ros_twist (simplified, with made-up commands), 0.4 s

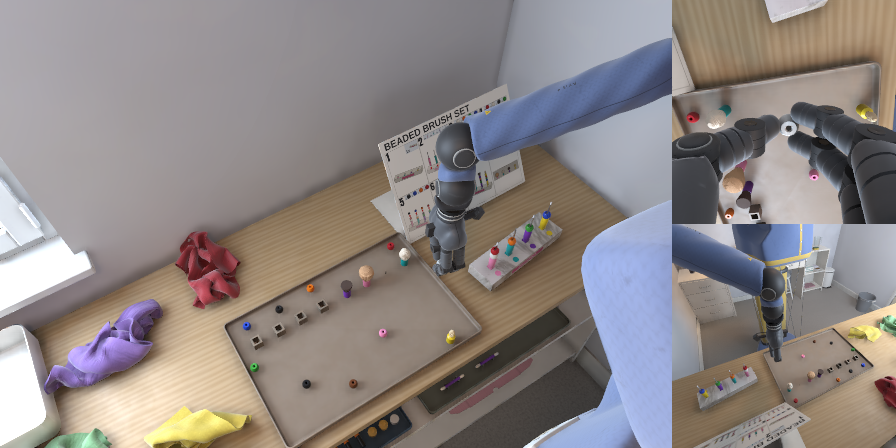R 591 -400 154, 3 0 -100, -93 37 -3, 7, tips 0 -15 176, 15 15 178, -15 15 178. Base. Camera 133 215 1258, 50 -36 -79, -64 -77 -6

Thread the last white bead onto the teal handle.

twist: {linear: {x: -0.053, y: -0.224, z: 0.051}, angular: {x: -0.01, y: -0.02, z: 0.00}}
gripper: {position: 0.000}
thumb: {thumb_x: 0.000, thumb_y: 0.000, thumb_z: 0.000}
index: {index_x: 0.000, index_y: 0.000, index_z: 0.000}
middle: {middle_x: 0.000, middle_y: 0.000, middle_z: 0.000}
cmd_vel: {linear: {x: 0.000, y: 0.000}, angular: {z: 0.000}}
